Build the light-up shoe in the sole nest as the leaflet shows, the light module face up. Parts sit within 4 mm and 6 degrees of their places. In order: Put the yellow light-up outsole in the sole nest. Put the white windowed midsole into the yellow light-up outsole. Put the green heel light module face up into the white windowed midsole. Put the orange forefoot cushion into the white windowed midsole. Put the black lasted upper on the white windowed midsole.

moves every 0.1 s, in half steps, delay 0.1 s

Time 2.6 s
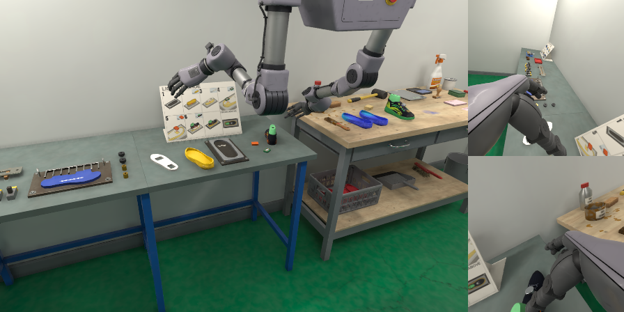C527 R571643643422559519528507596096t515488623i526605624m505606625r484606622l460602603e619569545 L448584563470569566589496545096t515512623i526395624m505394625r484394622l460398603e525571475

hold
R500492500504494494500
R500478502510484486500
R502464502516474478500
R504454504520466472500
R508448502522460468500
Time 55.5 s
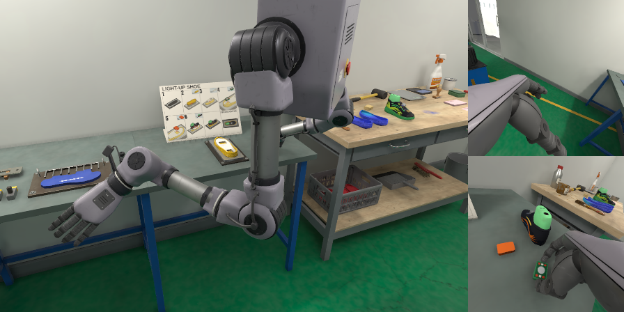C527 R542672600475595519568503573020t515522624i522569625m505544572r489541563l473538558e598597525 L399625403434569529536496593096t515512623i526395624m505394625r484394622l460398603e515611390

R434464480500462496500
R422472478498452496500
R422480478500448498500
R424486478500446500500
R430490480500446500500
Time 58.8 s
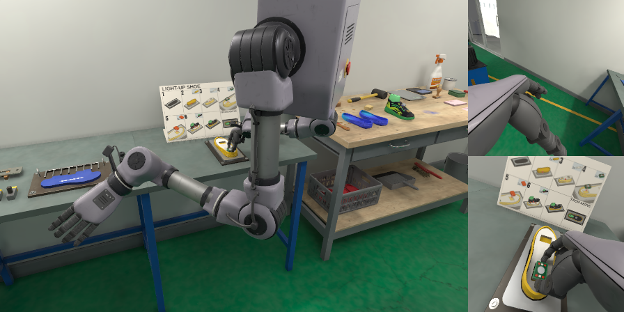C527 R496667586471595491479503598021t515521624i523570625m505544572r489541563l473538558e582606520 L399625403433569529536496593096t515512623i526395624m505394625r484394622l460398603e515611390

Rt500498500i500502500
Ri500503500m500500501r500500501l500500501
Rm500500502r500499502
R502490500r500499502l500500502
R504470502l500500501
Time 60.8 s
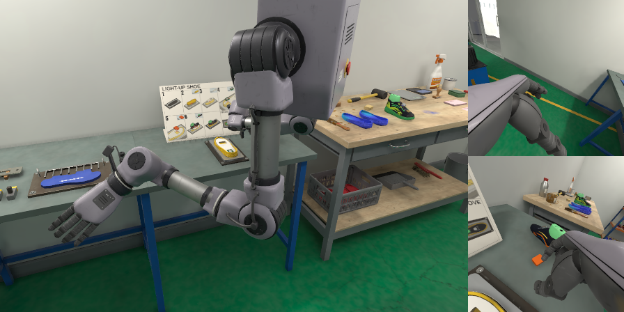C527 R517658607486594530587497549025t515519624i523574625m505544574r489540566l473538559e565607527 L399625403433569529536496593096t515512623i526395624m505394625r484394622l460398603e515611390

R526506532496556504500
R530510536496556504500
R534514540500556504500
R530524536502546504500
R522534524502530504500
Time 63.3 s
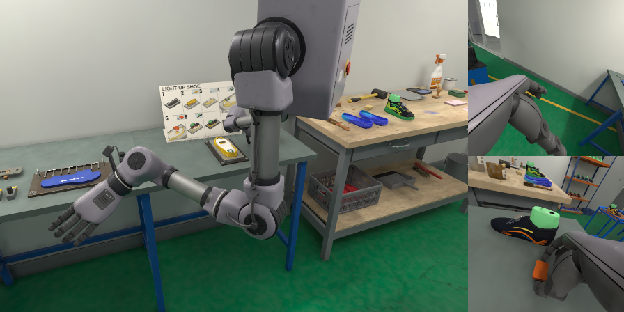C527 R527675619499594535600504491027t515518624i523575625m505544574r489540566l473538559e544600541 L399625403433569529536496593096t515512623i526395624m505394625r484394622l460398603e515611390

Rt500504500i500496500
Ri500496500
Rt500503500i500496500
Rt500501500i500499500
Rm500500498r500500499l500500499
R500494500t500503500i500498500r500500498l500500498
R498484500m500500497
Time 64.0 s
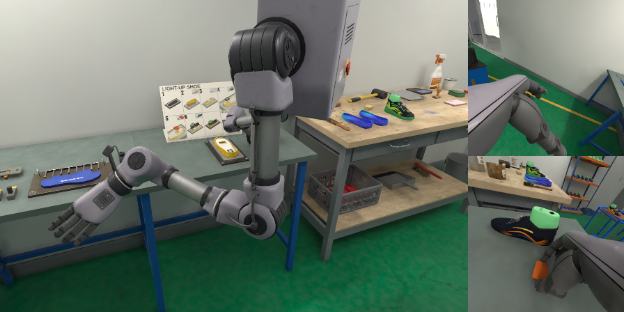C527 R527675619499594535600504491020t515522624i523570626m505544574r489540566l473538559e544600541 L399625403433569529536496593096t515512623i526395624m505394625r484394622l460398603e515611390

R486470496500498500500r500500498
R468458490500494500500i500496499
R440456482498488500500
R414462475498480500500t501503499
R394470471500474500500
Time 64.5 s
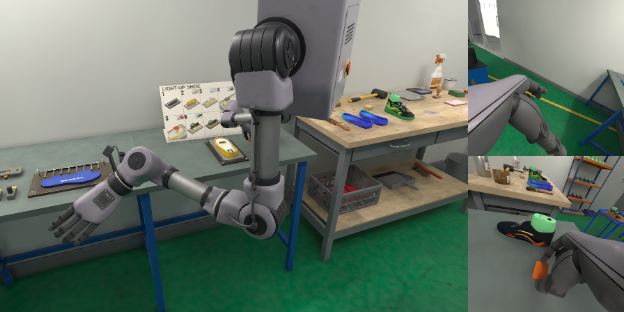C527 R521667617497594534600504496019t515522624i522569626m505544571r489540563l473538557e545601540 L399625403434569529536496593096t515512623i526395624m505394625r484394622l460398603e515611390

R390476469502472498500
R390486469502472500500
R398498471500476500500
R418514475500482500500
R448528484
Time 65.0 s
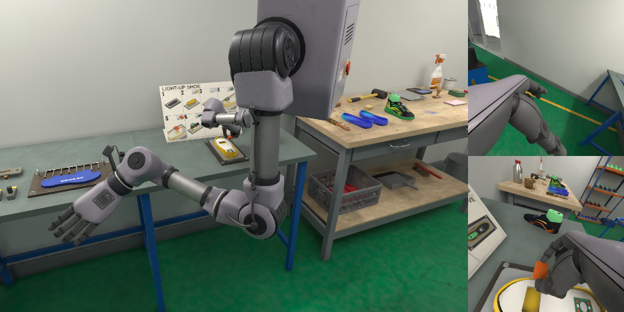C527 R493662609490594533598504519019t515522624i522569626m505544571r489540563l473538557e529600532 L399625403433569529536496593096t515512623i526395624m505394625r484394622l460398603e515611390

R480530492
R496516500
hold
hold
hold
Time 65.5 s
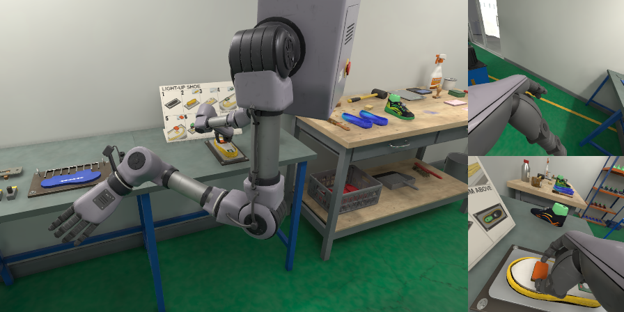C527 R486667607489594533597504523019t515522624i522569626m505544571r489540563l473538557e521597531 L399625403433569529536496593096t515512623i526395624m505394625r484394622l460398603e515611390

hold
R500500500502498502500
R500500498502498504500
R500502498
R500502498502500504500
hold
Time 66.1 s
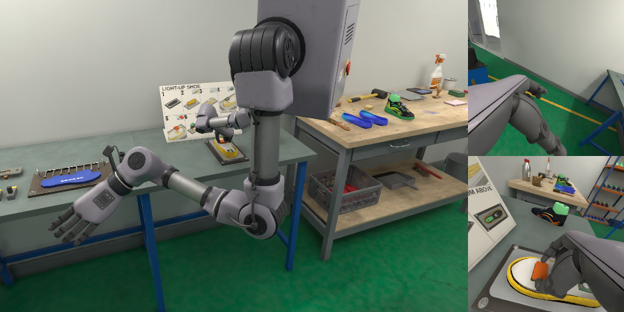C527 R486667607487593533597505523019t515522624i522569626m505544571r489540563l473538557e523598531 L399625403434569529536496593096t515512623i526395624m505394625r484394622l460398603e515611390

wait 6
Rt500502500i500499500
Rt500501500i500499500
Rt500499500i500501500
Rt500499500
Rt500499500i500501500
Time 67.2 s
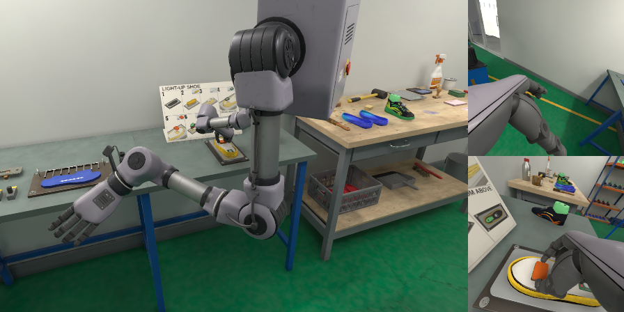C527 R486667607486593534597506524020t515522624i523570626m505544571r489540563l473538557e524599530 L399625403433569529536496593096t515512623i526395624m505394625r484394622l460398603e515611390

Rt500498500i500501500
Rt500497500i500504500
Rm500500502r500500502l500500501
Ri500503500m500500503l500500502
Rr500500502
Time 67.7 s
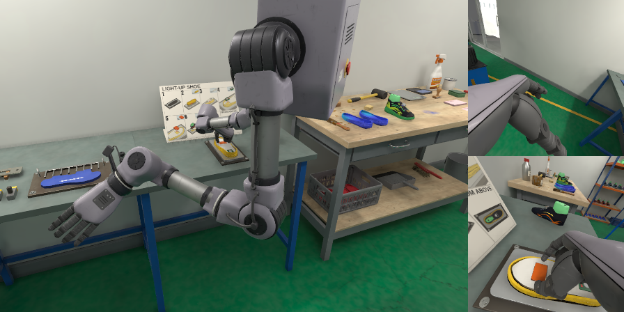C527 R486667607486593534597506524025t515519624i523574626m505544571r489540563l473538558e524599530 L399625403433569529536496593096t515512623i526395624m505394625r484394622l460398603e515611390

R500492500
R500478500r500500501
R500460500
R500448500
R500448502
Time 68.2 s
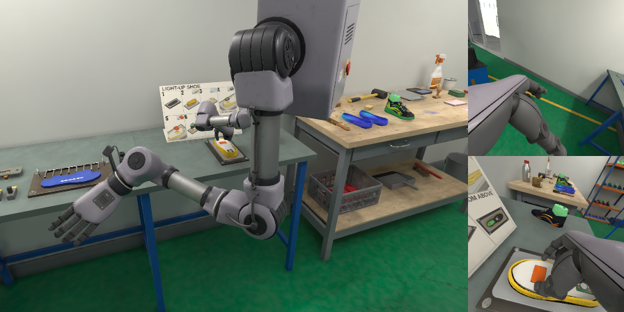C527 R486663607486593534597506524026t515518624i523575626m505544574r489540566l473538559e526600530 L399625403434569529536496593096t515512623i526395624m505394625r484394622l460398603e515611390

R500458502
R500472500500500500500m500500501
hold
R500498500
hold
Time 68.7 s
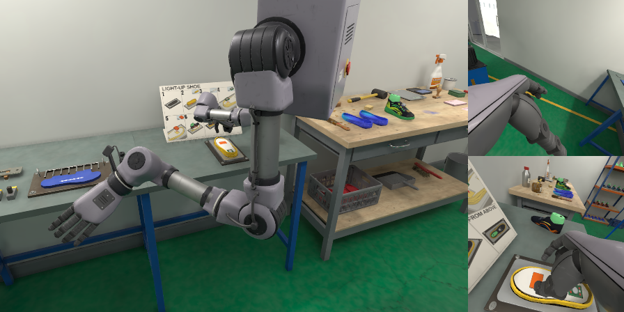C527 R486653607485593534597506524026t515518624i523575626m505544574r489540566l473538559e528601530 L399625403433569529536496593096t515512623i526395624m505394625r484394622l460398603e515611390

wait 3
Rt500497501i500505501m500500504
Rt500488502i501514502m500505523
Rt500478500i502524500m500528543
Rt500475498i502523498m500551542
Rt500482497i502515497m500553524
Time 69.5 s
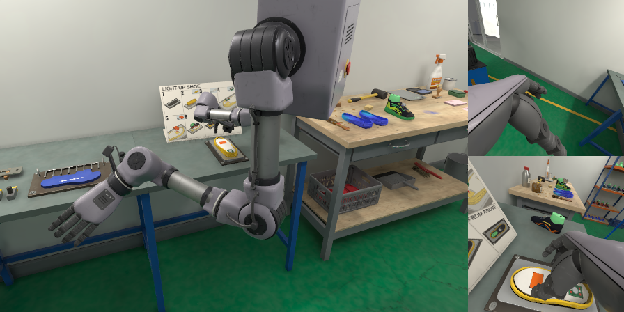C527 R486653607486593534597506524050t515506626i524590628m505550602r489540566l473538559e528600530 L399625403433569529536496593096t515512623i526395624m505394625r484394622l460398603e515611390

Rm500532505
Rm500515500
Rm500506500
hold
hold
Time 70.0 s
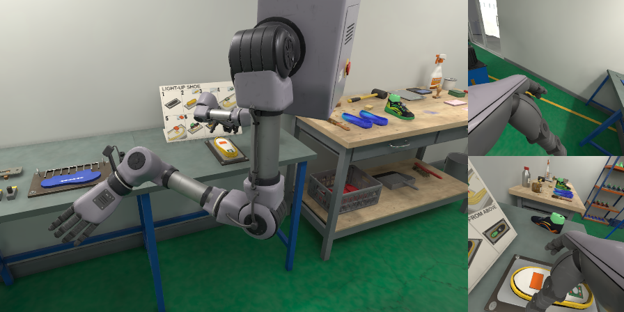C527 R486653607486593534597506524096t515488623i526605624m505605625r489540566l473538559e528600530 L399625403433569529536496593096t515512623i526395624m505394625r484394622l460398603e515611390

R528494512500502500500t500507502i500498501m500499500
R560488524500504500500t500510502i500495501m500495500
R588484535498508498500t500512501i499492501m500492500
R602482539498512496500t500512500i499491500m500490500
R604480541498514496500t500510500i499491500m500490500
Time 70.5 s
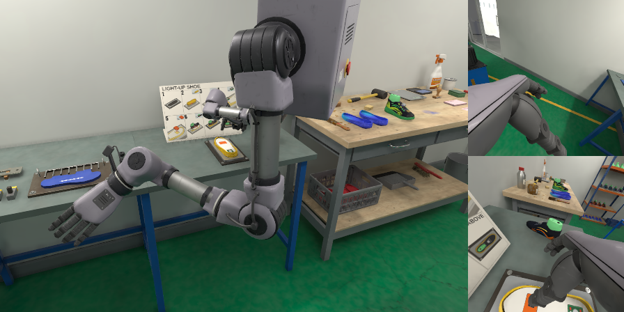C527 R499651612487593534598506520084t515500625i525598626m505599626r489540566l473538559e537602534 L399625403434569529536496593096t515512623i526395624m505394625r484394622l460398603e515611390

R610480543498516496500t500509500i499491500m500489500
R610478543498516496500t500510500i499490500m500489500
R608478543498516494500t500505500i499490500m500489500
R610480543498516494500t500503500i499490500m500490500
R606482541498516496500t500502500i500496500m500495500
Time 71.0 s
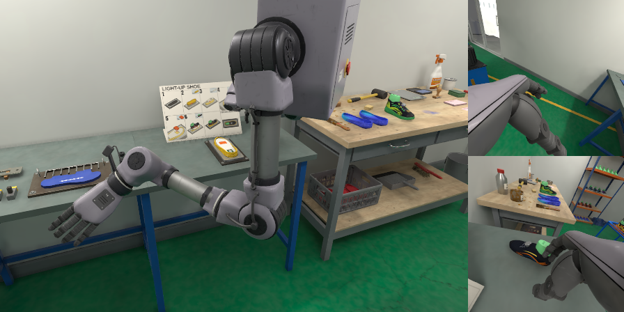C527 R528646623496594534600502506054t515513625i524582626m505582626r489540566l473538559e559599545 L399625403434569529536496593096t515512623i526395624m505394625r484394622l460398603e515611390

R602492539500514496500t500503500i500497500m500497500
R592506535500510496500t500503500
R564524524t500501500i500497500m500498500r500500499l500500499
R532534512500502500500i500499500m500499500r500500501l500500501
R510526502t500501500r500500501
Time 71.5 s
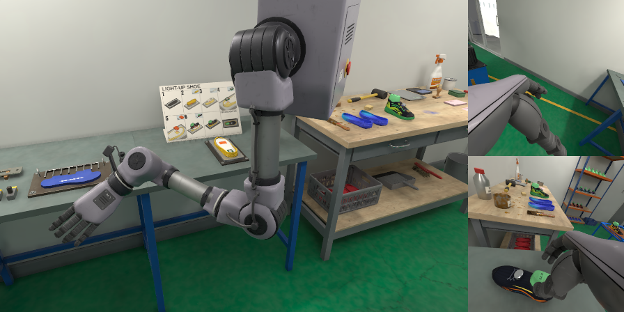C527 R550647631501594534600500497046t515516625i523577626m505577626r489540565l473538559e575590554 L399625404434569529536496593096t515512623i526395624m505394625r484394622l460398603e515611390

Rl500500501
hold
hold
hold
R498516502
R498532502
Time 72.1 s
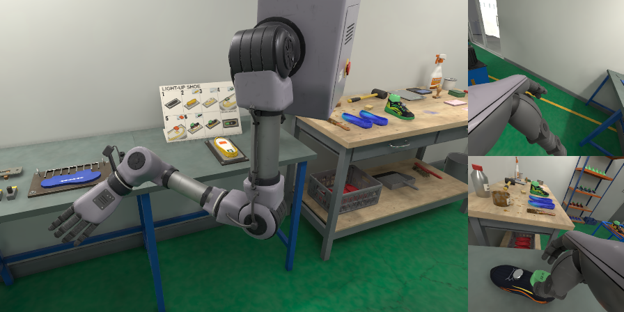C527 R551649631501594534600500497045t515516625i523577626m505577626r489540566l473538560e575591553 L399625403433569529536496593096t515512623i526395624m505394625r484394622l460398603e515611390

R498538500498502500500
R500534500
R500526502500500500500
R500518500
hold
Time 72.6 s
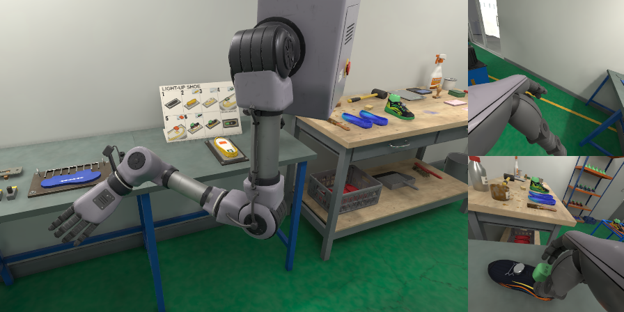C527 R550657632501594533600500496045t515516625i523577626m505577626r489540566l473538560e569594551 L399625404433569529536496593096t515512623i526395624m505394625r484394622l460398603e515611390

hold
R500500500
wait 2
Rt500504500i500495500m500496500
Rt500507500i499492500m500492500
Rt500510500i499490500m500490500
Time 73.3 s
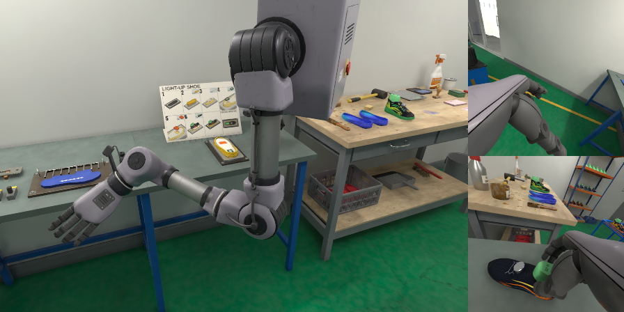C527 R550658632501594533600500496043t515517625i523575626m505576626r489540566l473538560e569594551 L399625403433569529536496593096t515512623i526395624m505394625r484394622l460398603e515611390

Rt500511500i499490500m500490500
Rt500510500m500494500
Rt500505499i500496499m500496499r500500499l500500499
Rt502517494i499492497m500490495r500500497l500500498
Rt503529489i499486495m500485493l500500497
R498494500t503531487i499486494m500484492r500500497
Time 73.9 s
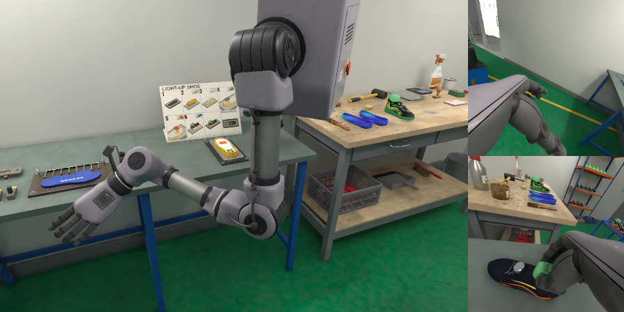C527 R551658632501594533600500496023t515527625i522563625m505566626r489540564l473538559e569594551 L399625403433569529536496593096t515512623i526395624m505394625r484394622l460398603e515611390

R498484500t503532487i499485495m500484493r500500497l500500498
R494468496t504533486i499484494m500481492r500500497l500500498
R482452488502498500500r500500497l500500498
R462446472502492500500i499483494r500501497l500500498
R440454454500488500500r500501497l500501498
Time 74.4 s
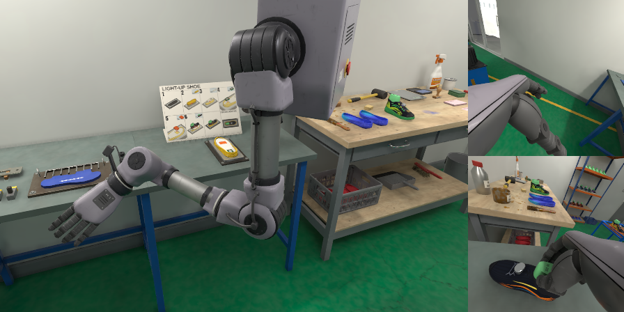C527 R548651630501594534600500497021t515528624i522563625m505566626r489540560l473538555e572593551 L399625403434569529536496593096t515512623i526395624m505394625r484394622l460398603e515611390

R422464440502484502500t504532487l500501498
R412474435502482502500t504531487i499484494m500482492r500501498l500501498
R412480433504480502500t504530488l500501498
R412482435504478502500i499485495m500483493r500501499
R412480433506476500500t504529489r500501499l500501499
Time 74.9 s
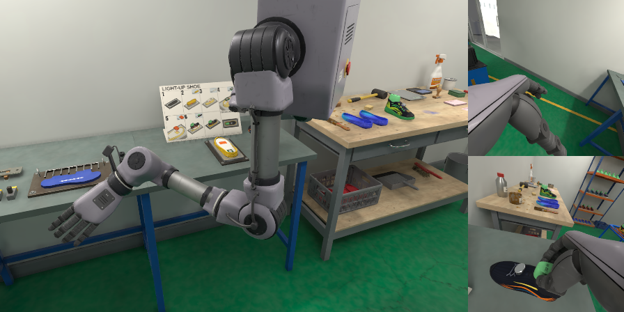C527 R527644614494593535599501513021t515528624i522563625m505566625r488542556l472539552e567600542 L399625403433569529536496593096t515512623i526395624m505394625r484394622l460398603e515611390

R412482433506478500500
R410482431506478502500t503528489i499486495
R414484435504480502500
R414494437504482502500
R420510441504486500500
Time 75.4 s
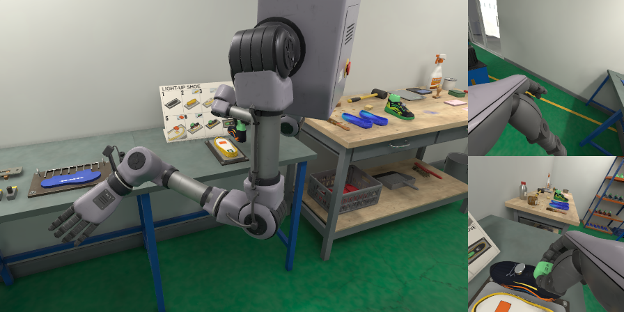C527 R504639597487592537595500532021t515528624i522563625m505566626r488543556l472540551e552608525 L399625403433569529536496593096t515512623i526395624m505394625r484394622l460398603e515611390

R442524456504492500500
R468534474
R488530492
R498516498
hold
